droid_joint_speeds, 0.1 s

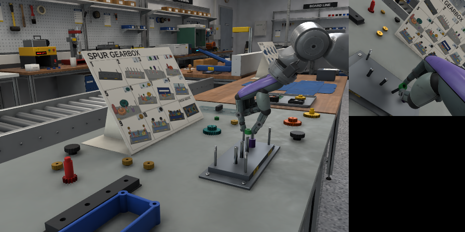R joints -46 108 43 -16 -75 26, 495 411 931, 0 0 -100, 94 34 0, 0, tips 15 37 122, 16 63 122, 7 32 70, -8 29 65, -17 31 57. Torso joints 467. Base. Camera 78 961 1137, 77 -59 -25, -61 -79 -2

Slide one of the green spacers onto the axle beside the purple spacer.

[0.01, -0.05, -0.026, 0.01, 0.10, 0.03, 1.00, 0.000, 0.000, 0.000, 0.000, 0.000, 0.000, 0.000, 0.000, 0.000, 0.000, 0.000, 0.000, 0.000, 0.000, 0.000, 0.000, 0.000, 0.000, 0.00]
